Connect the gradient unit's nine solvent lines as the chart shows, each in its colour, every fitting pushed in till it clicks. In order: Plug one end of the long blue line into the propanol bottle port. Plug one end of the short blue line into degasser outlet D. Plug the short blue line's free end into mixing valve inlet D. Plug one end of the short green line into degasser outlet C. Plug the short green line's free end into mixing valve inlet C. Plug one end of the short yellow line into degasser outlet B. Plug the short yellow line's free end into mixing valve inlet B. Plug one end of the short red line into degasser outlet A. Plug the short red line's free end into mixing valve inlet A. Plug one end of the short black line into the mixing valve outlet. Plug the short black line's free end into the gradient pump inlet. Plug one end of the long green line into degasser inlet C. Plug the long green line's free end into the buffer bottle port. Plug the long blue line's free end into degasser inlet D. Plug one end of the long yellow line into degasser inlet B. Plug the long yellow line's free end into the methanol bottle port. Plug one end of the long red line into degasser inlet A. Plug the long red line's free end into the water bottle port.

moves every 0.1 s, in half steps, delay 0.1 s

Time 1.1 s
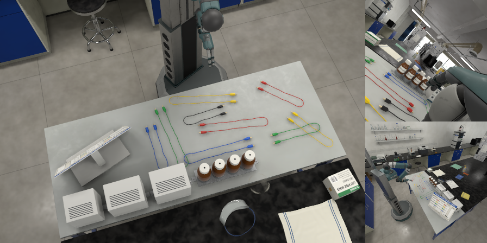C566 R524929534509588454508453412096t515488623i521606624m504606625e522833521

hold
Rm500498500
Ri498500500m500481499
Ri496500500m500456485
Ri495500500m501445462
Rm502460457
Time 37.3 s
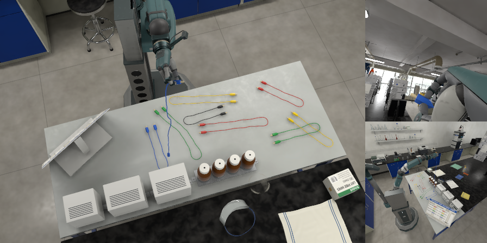C566 R485787414542552425467432435003t519534606i519557608m507545563e459821550

hold
hold
hold
hold
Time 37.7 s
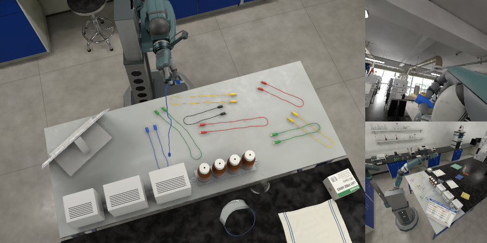C566 R485787414542552425467432435003t519534606i519557608m507545563e459821550

hold
hold
hold
hold
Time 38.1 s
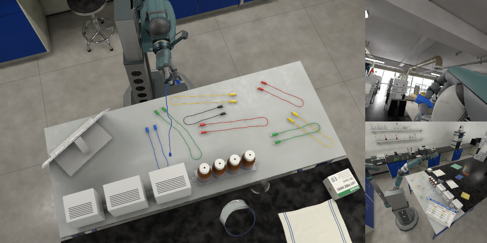C566 R485787414542552425467432435003t519534606i519557608m507545563e459821550

hold
hold
hold
hold
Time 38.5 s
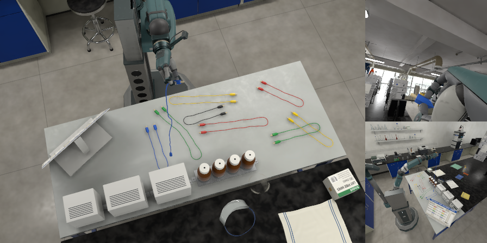C566 R485787414542552425467432435003t519534606i519557608m507545563e459821550

hold
hold
hold
hold
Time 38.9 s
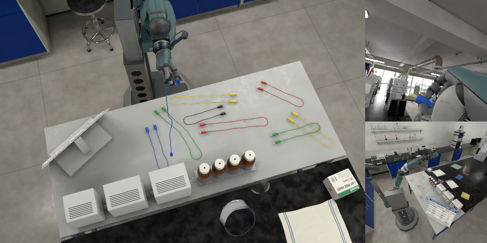C566 R485787414542552425467432435003t519534606i519557608m507545563e459821550

R521502522497496514500
R539504543495492527500
R549504557495490534500
R551504558498488535500t500510495i501490495
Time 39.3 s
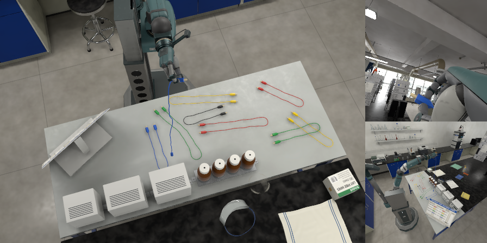C566 R490788419538555425478427435003t519534606i519557608m507545563e459819557

R556508558497486537500t501513493i502488493
R563508566494484543500t501515492i502487492
R570508579492482548500t501517491i502485491
R576510585491478550500t502518489i501483489
